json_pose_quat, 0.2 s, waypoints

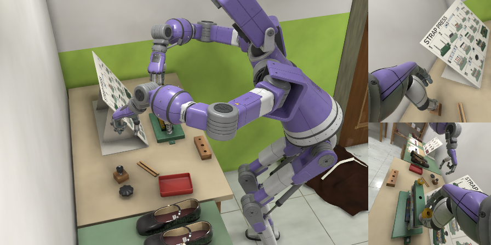R 502 -107 179, 0 0 -100, 26 97 0, 23, tips 15 26 124, 24 64 125, 6 63 125, -10 42 56. L 600 220 183, 0 0 -100, -94 34 0, 43, tips 15 -18 124, 23 -76 125, 6 -76 125, -10 -40 66. Base. Camera 335 1490 1155, 4 -80 -59, -100 -2 -3
{"right": {"position": [0.502, -0.107, 0.179], "rotation": [0.001, 0.129, 0.992, -0.001], "gripper": 0.023, "thumb": [0.015, 0.026, 0.124], "index": [0.024, 0.064, 0.125], "middle": [0.006, 0.063, 0.125], "ring": [-0.010, 0.042, 0.056]}, "left": {"position": [0.600, 0.220, 0.183], "rotation": [0.000, -0.574, 0.819, 0.001], "gripper": 0.043, "thumb": [0.015, -0.018, 0.124], "index": [0.023, -0.076, 0.125], "middle": [0.006, -0.076, 0.125], "ring": [-0.010, -0.040, 0.066]}, "base": [0.000, 0.000, 0.000]}

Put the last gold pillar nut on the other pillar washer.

{"right": {"position": [0.502, -0.107, 0.174], "gripper": 0.008, "thumb": [0.017, 0.042, 0.119], "index": [0.023, 0.055, 0.123], "middle": [0.006, 0.055, 0.122]}, "left": {"thumb": [0.015, -0.017, 0.124]}}
